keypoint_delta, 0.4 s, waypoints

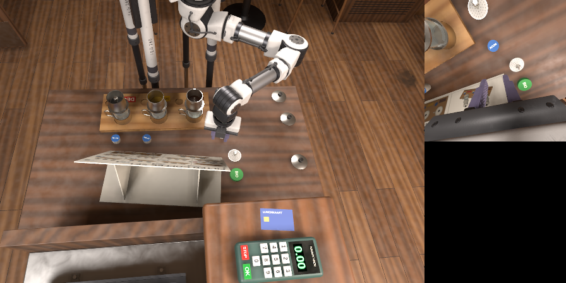R 90 862 448, 0 100 0, 98 0 -18, 34. Base. Camera 973, 7 89 45, 100 -7 0

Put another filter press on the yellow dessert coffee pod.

R568536477502501500502500500 B500500500
